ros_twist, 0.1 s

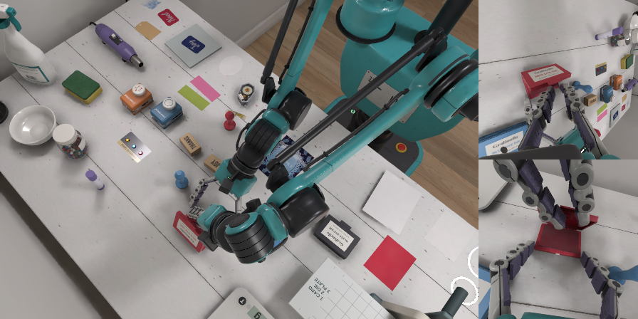R 733 -107 17, 71 0 -71, 0 -100 0, 94. L 763 -101 91, 1 -55 -84, 4 -83 55, 20. Camera 888 120 916, -32 -28 -90, -70 72 3

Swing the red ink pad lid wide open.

right_twist: {linear: {x: 0.000, y: 0.000, z: 0.000}, angular: {x: 0.00, y: 0.00, z: 0.00}}
right_gripper: {position: 0.089}
left_twist: {linear: {x: 0.064, y: 0.002, z: -0.001}, angular: {x: -0.23, y: 0.00, z: 0.42}}
left_gripper: {position: 0.020}
